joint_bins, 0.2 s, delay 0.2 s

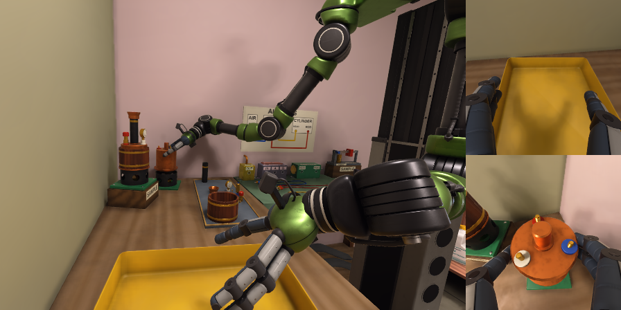R joints 43 26 69 62 -86 34, 664 -545 164, 78 -9 -62, -12 -99 -1, 85, tips 0 -50 145, 12 52 146, -12 52 147. L joints 25 -6 107 61 -85 38, 565 266 149, 81 -12 -58, -16 -99 -3, 126, tips 0 75 145, 12 -74 147, -12 -74 147. Torso joints 738. Base. Camera 640 551 361, -25 -95 -18, -97 25 6

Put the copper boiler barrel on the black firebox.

128 129 123 128 130 124 141 128 128 128 128 128 128 128 128 128 128 128 128 128 128 128 255 128 128 128 128 128 128 128 128 128 128 128 128 128
